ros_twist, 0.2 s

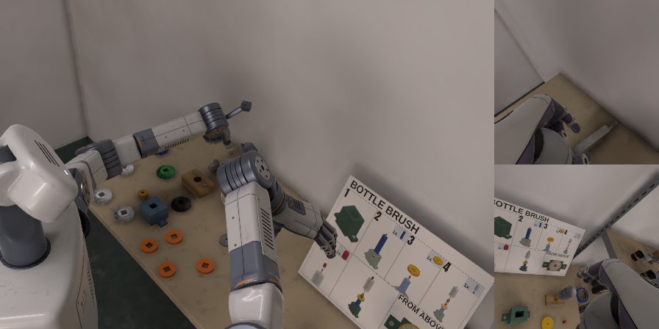R 517 59 1214, 0 0 -100, 100 0 0, 96, tips 15 -12 123, 21 106 124, 4 106 125, -13 107 122, -28 104 102. L 460 755 897, 33 3 -94, 24 -97 5, 17, tips 15 -24 125, 15 -69 125, 6 -44 74, -10 -40 66, -22 -39 60. Base. Camera 299 -742 2116, 11 75 -65, 99 -12 3

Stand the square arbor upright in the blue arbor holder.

right_twist: {linear: {x: 0.000, y: 0.000, z: 0.000}, angular: {x: 0.00, y: 0.00, z: 0.00}}
right_gripper: {position: 0.096}
right_thumb: {thumb_x: 0.000, thumb_y: 0.000, thumb_z: 0.000}
right_index: {index_x: 0.000, index_y: 0.000, index_z: 0.000}
right_middle: {middle_x: 0.000, middle_y: 0.000, middle_z: 0.000}
right_ring: {ring_x: 0.000, ring_y: 0.000, ring_z: 0.000}
right_little: {little_x: 0.000, little_y: 0.000, little_z: 0.000}
left_twist: {linear: {x: 0.048, y: 0.081, z: -0.104}, angular: {x: -0.07, y: -0.11, z: 0.64}}
left_gripper: {position: 0.017}
left_thumb: {thumb_x: 0.000, thumb_y: 0.000, thumb_z: 0.000}
left_index: {index_x: 0.000, index_y: 0.000, index_z: 0.000}
left_middle: {middle_x: 0.000, middle_y: 0.000, middle_z: 0.000}
left_ring: {ring_x: 0.000, ring_y: 0.000, ring_z: 0.000}
left_little: {little_x: 0.000, little_y: 0.000, little_z: 0.000}
cmd_vel: {linear: {x: 0.000, y: 0.000}, angular: {z: 0.00}}
